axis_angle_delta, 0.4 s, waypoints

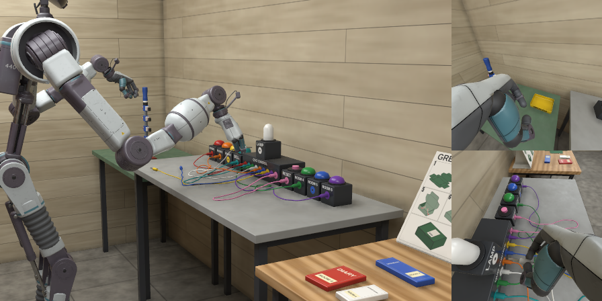R 788 -270 137, 48 33 -81, -15 -88 -45, 0, tips 25 44 133, 27 71 135, 9 56 79. L 595 554 302, 30 -36 -88, -76 -65 0, 10, tips 24 -37 133, 26 -80 135, 9 -54 93. Base. Camera -360 -2345 553, 45 87 -17, 89 -46 -1

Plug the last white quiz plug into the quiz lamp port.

right position: 2.5 0.0 -2.1; rotation: -0.54 0.22 -0.81 0.5; thumb: 0.1 0.8 -0.4; index: 0.1 -0.7 -0.4; middle: 0.0 0.0 0.0
left position: 0.0 0.0 -0.1; rotation: -0.61 0.74 -0.28 0.1; gripper: 1.0; thumb: 0.0 0.1 0.0; index: 0.0 -0.1 0.0; middle: -0.1 -0.1 0.0
base: 0.0 0.0 0.0
